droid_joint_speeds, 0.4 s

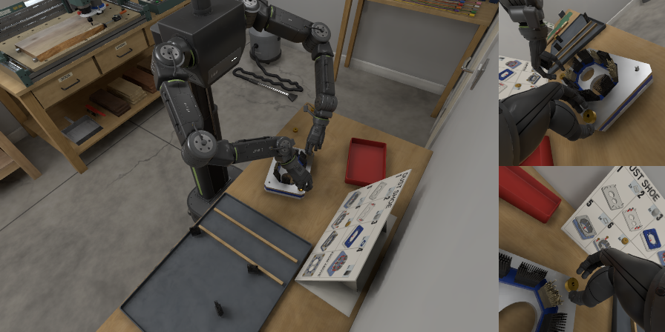R joints 60 33 -95 92 25 -59 80, 545 -106 921, -2 0 -100, 100 2 -1, 31, tips 13 18 104, 20 61 105, 5 61 105, -8 34 55, -18 33 50. L joints 64 37 -98 87 91 -36 -38, 483 82 917, 0 5 -100, -19 98 5, 28, tips 12 -19 104, 20 -60 106, 6 -59 105, -8 -34 55, -18 -33 50. Torso joints 885. Base. Camera 823 -736 1873, -41 48 -78, 80 59 -5

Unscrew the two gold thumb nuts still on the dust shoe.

[-0.04, -0.12, -0.04, -0.14, -0.05, -0.18, 0.34, 0.63, -0.001, 0.002, 0.000, 0.000, 0.000, 0.000, 0.000, -0.003, 0.000, 0.000, 0.000, 0.000, 0.000, 0.000, 0.000, -0.04, -0.14, 0.02, -0.26, 0.20, -0.22, -0.53, 0.66, 0.000, 0.000, 0.000, 0.001, 0.003, -0.001, 0.000, 0.000, 0.000, 0.000, 0.000, 0.000, 0.000, 0.000, 0.000, -0.002, 0.000, 0.000, 0.000]
